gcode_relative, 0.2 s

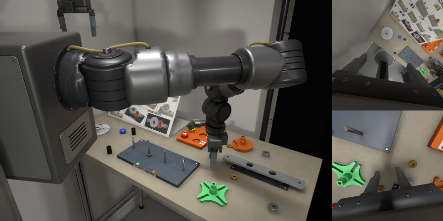R 377 -482 40, 0 0 -100, 100 4 0, 44. L 539 51 470, 0 0 -100, 0 -100 0, 110. Base. Camera -363 -446 586, 89 16 -42, 17 -99 -2

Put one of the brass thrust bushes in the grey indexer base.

T1 G91 G1 X16.2 Y-0.3 Z8.3
